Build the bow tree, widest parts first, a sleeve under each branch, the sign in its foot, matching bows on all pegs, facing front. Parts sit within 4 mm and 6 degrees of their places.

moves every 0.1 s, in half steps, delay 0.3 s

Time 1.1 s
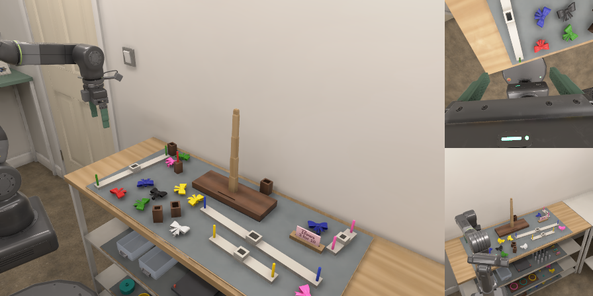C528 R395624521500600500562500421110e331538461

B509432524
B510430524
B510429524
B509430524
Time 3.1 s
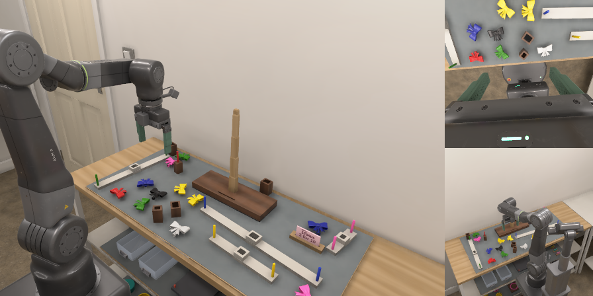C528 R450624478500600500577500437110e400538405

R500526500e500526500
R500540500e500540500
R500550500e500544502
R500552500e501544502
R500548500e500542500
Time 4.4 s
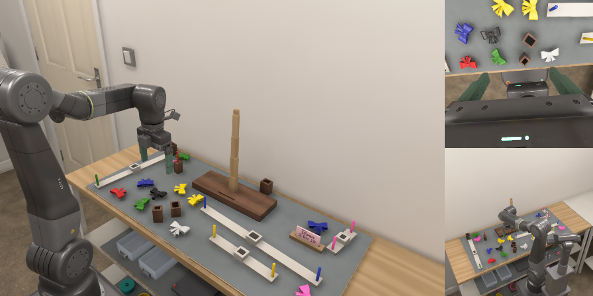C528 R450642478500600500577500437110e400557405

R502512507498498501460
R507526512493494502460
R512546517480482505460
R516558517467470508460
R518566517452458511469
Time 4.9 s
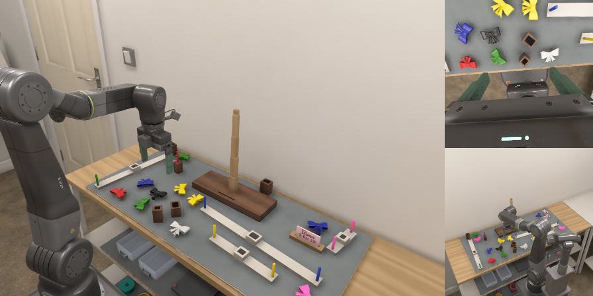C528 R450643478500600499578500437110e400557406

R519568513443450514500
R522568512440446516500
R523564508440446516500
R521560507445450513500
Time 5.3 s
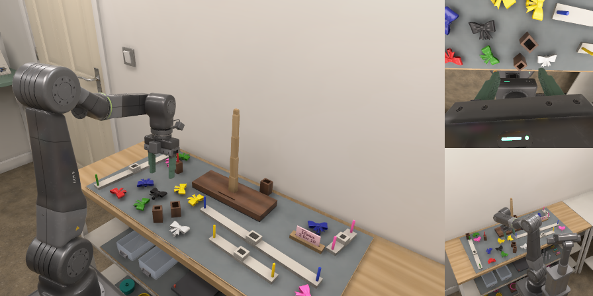C528 R454657482497595471591491460050e411562434

R520558509451456512500
R518554509463464509500
R513550505471474507500
R508538502483484504500
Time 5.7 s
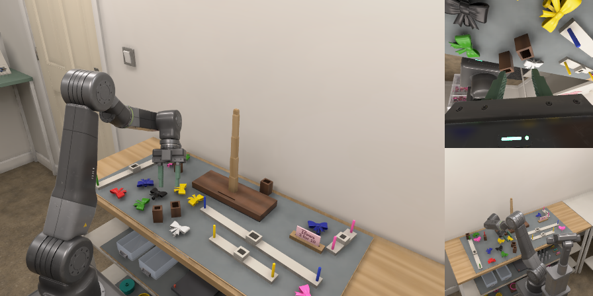C528 R459670485506575434600493501046e418575461

R506526500
R502512499500498500500
hold
hold
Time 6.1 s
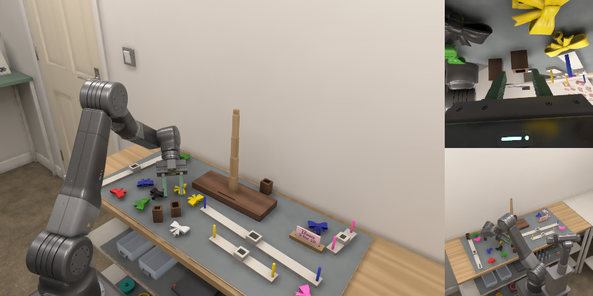C528 R462680486515561422598500519046e419583472

hold
hold
hold
R499498498
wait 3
R502508484
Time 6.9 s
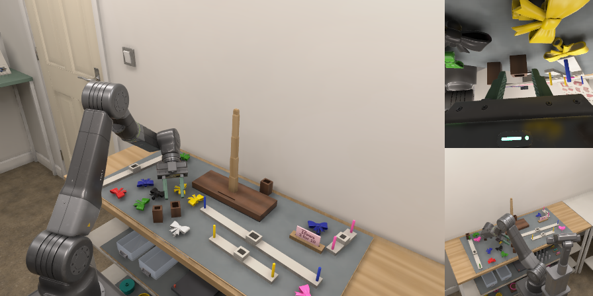C528 R462681486515562423598500519046e419584472

R506520468
R508526461
R507526463
R505520472
R502512482
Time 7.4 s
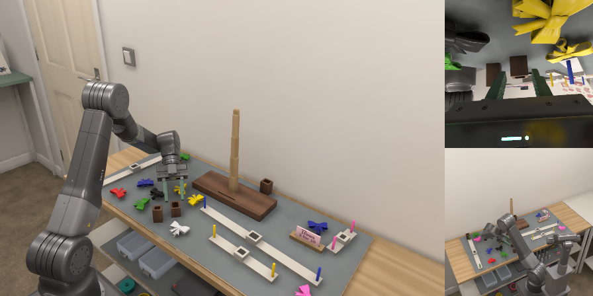C528 R462684482515562423598500519046e421583471

R501504490
hold
hold
hold
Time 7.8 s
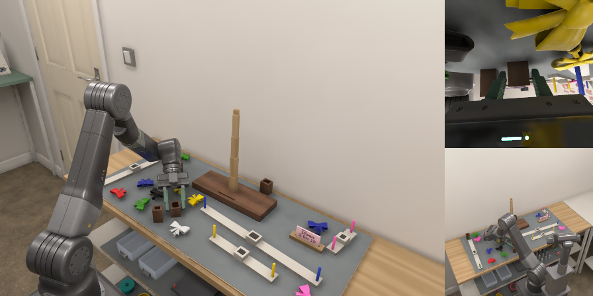C528 R463688477515562423598500519046e422583471

R500500498500500500480
hold
hold
hold
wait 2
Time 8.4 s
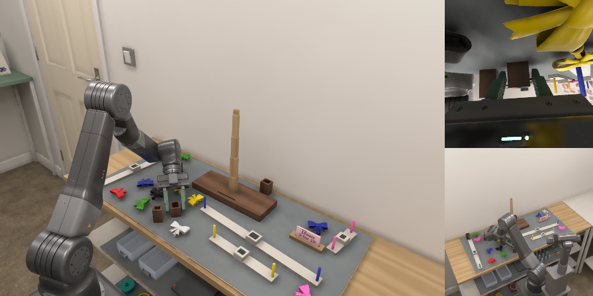C528 R463688477515562423598500519046e422583471

R498490500
R498474500
R502446499500498500500
R506414500500494500500
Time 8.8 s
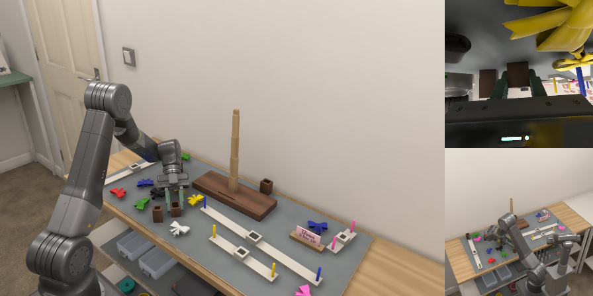C528 R463688477515562423598500519034e421583471

R513386505500486500500
R522370512500476500500
R535362517498466500500
R544362521498456500500
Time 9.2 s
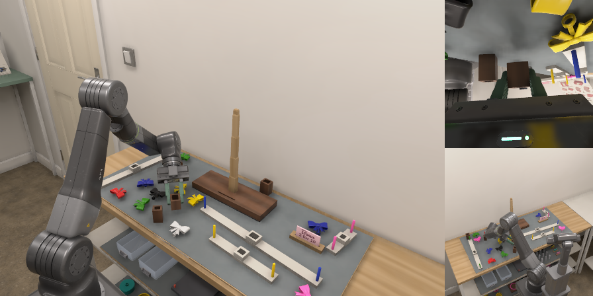C528 R464674478517562423598500522034e418576462

R551366527498452500500
R556368531500450498500
R563372537500454498500
R568376540499458498500
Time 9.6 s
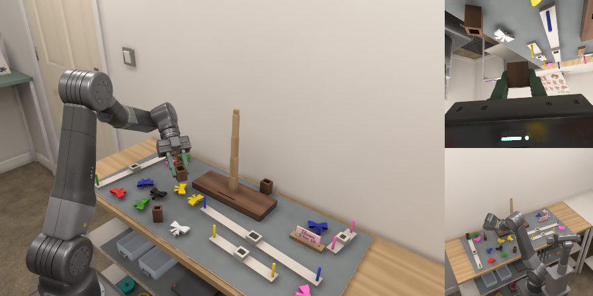C528 R472645482537562431588501547034e413568448

R576382544498466500500
R581386545500478500500
R587400547500488498500
R590418545
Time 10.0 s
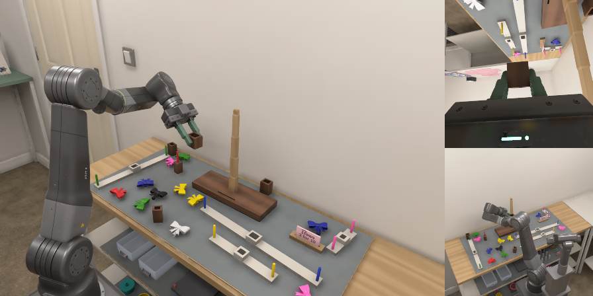C528 R485619490557562445569500572034e413565442

R587440540
R578464532
R563486520
R542502506
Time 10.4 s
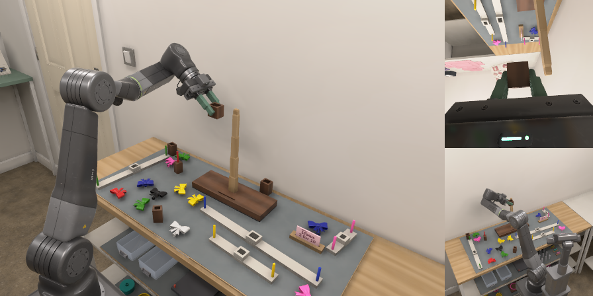C528 R503599500560562450564500577034e423572454

R523506500
hold
hold
R499500498
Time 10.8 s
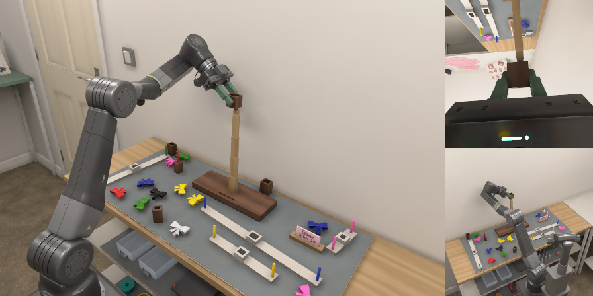C528 R515596504561562450564500577034e428577459

hold
hold
R500500498500498500500
R500504498
R499512498500500502500
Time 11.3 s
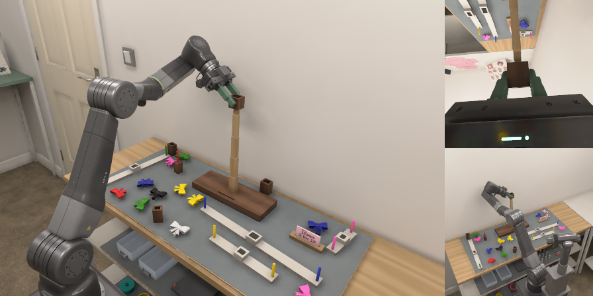C528 R516597504561562450563500577034e429577459

R497526497
R499550498
R499572498
R499592498
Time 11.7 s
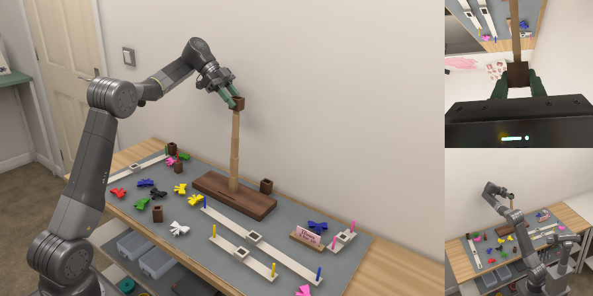C528 R516600504561562450563501578034e429577459

R498602500
R498604500
R499600498
R499594498
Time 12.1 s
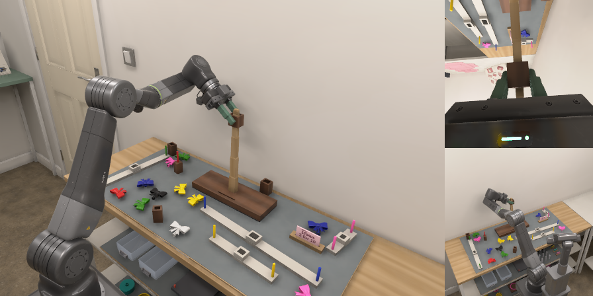C528 R516616503561562450563501578034e428576458

R499588498
R499580498
R499574498
R499572498
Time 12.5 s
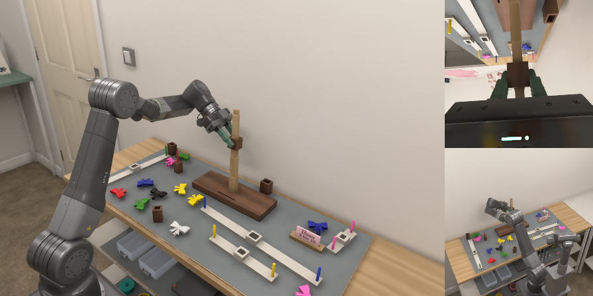C528 R516639504561562450563501578034e430579461

R500570498
R500562500
R498554500
R499548498
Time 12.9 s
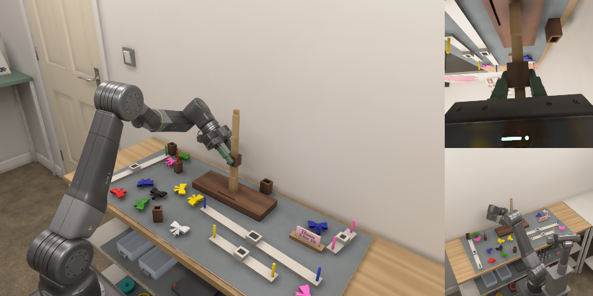C528 R516655504561562450563501578034e432582465

R499546498
R500544498
R499546498
R499544498
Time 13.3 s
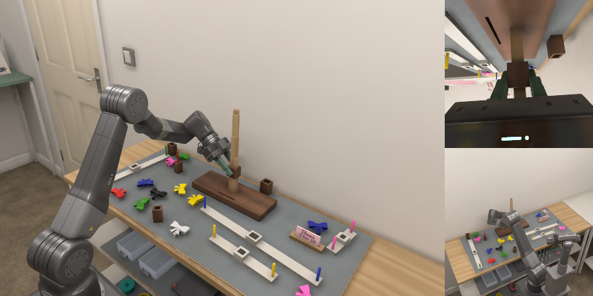C528 R516666504561562450563501578034e434585468

R499542498
R499536498
R499528498
R499518498
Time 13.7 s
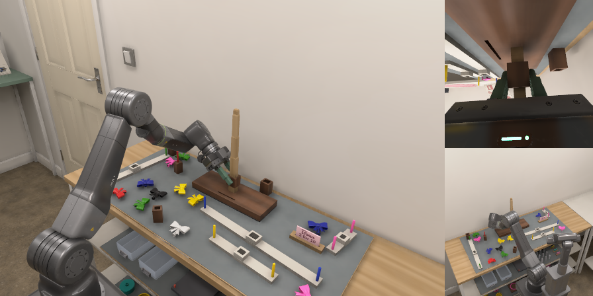C528 R516676504561562450563501578034e436589472

R499512498
hold
hold
hold
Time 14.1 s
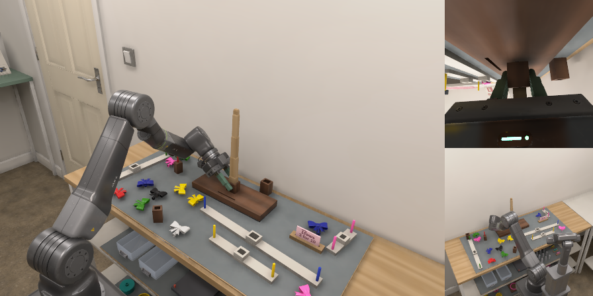C528 R516681504561562450563500578034e437591473

hold
hold
hold
R499498498500500500512
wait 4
R500498500
hold
hold
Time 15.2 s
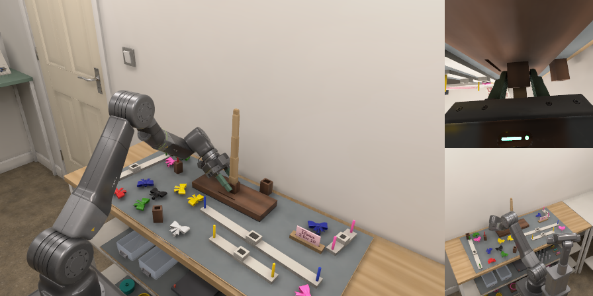C528 R516681503561562450563501578046e437591473

hold
R490490506
R480482514
R468470519
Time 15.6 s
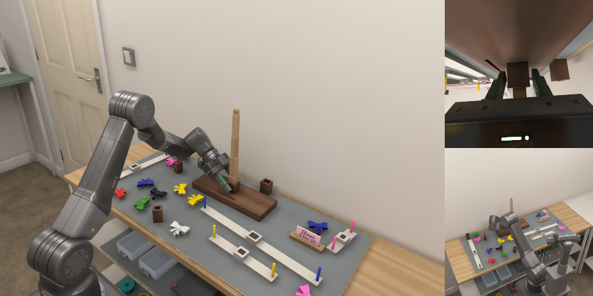C528 R516681504561562450563501578046e437591473

R461462517
R453458498
R450458471
R450458436503502503500
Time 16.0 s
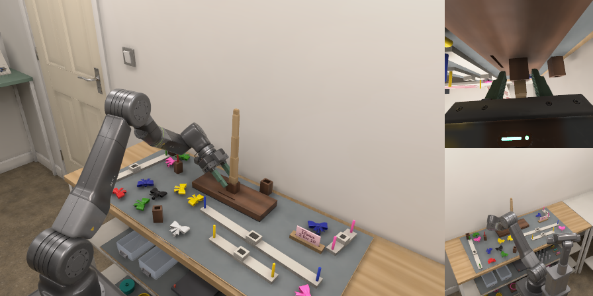C528 R510675507561562450563500578046e432589473

R457460409505504505500
R471464387505506505500
R485470379505506505500
R510482381506506508500
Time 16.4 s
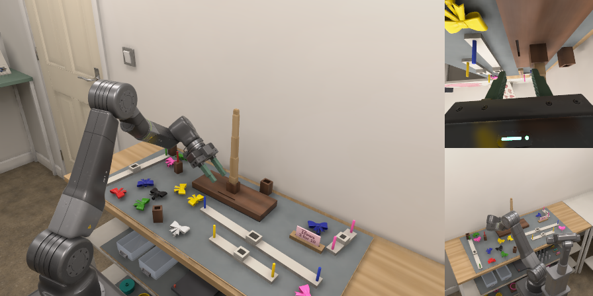C528 R501668499560563451563500577046e427581466

R532496389506506508500
R558518399504506507500
R574536411505504505500
R580552427503504503500
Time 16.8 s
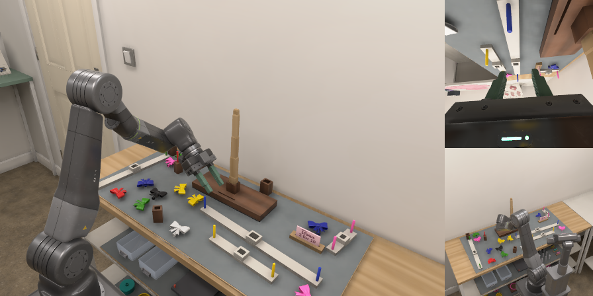C528 R501663471554569451567500574046e423568444

R573558440
R559556453502500500500
R544548466502500500500
R526534478
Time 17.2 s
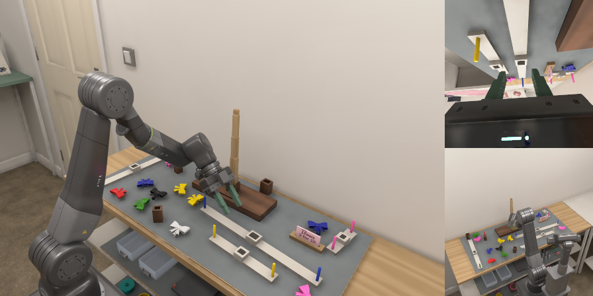C528 R517673455551571452569500572046e435570442

R514520487
R504508493
R501502496
hold
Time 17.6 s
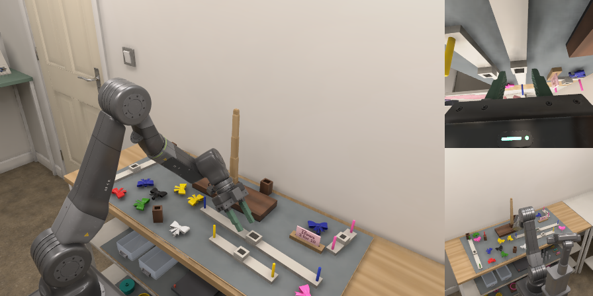C528 R524681449550572452569500572046e442574442

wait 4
R498496501
hold
hold
hold
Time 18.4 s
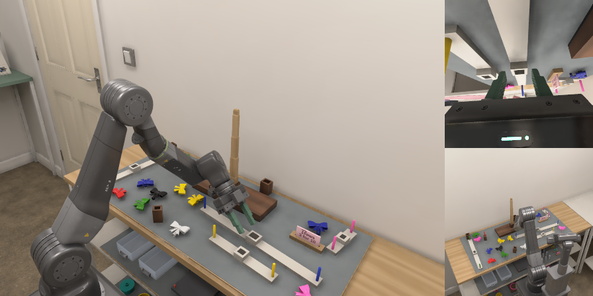C528 R525682449550572452569500572046e442574442

R507512489
R515524481
R520530478
R520530478
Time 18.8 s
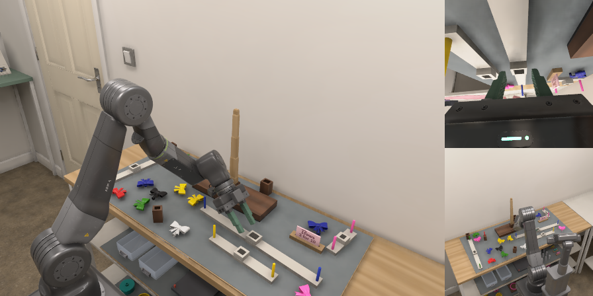C528 R525682449550572452569500572046e443574442

R515524483
R509514488500500500500
R503504495
R500500498
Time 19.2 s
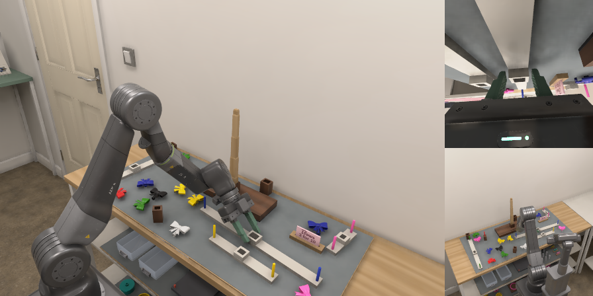C528 R529688445550572452569500572046e448577443

hold
hold
R498498500500500500480
hold
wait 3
